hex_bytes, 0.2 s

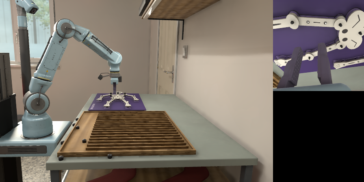R -131 233 1275, 1 100 1, -8 0 100, 28. Base. Camera 1173, 0 18 98, 100 -2 0

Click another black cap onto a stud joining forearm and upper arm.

8EF5717FF8008008009CE800800800
